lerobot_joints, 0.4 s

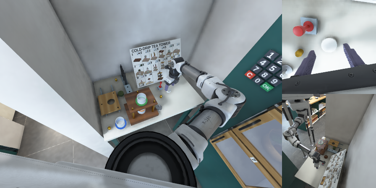R joints 50 86 -105 78 89 -74 -22, 819 -117 790, 0 0 -100, 77 -64 0, 68. Torso joints 666. Base. Head 9 54. Camera 242 12 1448, 58 10 -81, 16 -99 0
{"j1.pos": 49.9, "j2.pos": 85.7, "j3.pos": -104.9, "j4.pos": 77.5, "j5.pos": 89.2, "j6.pos": -74.4, "j7.pos": -22.0, "grip.pos": 62, "t1.pos": 665.8, "forward.pos": 0.0, "left.pos": 0.0, "turn_left.pos": 0.0, "pan.pos": 9.3, "tilt.pos": 53.9}

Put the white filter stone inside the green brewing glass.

{"j1.pos": 49.0, "j2.pos": 83.5, "j3.pos": -106.0, "j4.pos": 75.8, "j5.pos": 87.2, "j6.pos": -73.0, "j7.pos": -22.2, "grip.pos": 62, "t1.pos": 665.8, "forward.pos": -0.1, "left.pos": 0.0, "turn_left.pos": 0.0, "pan.pos": 9.3, "tilt.pos": 53.9}
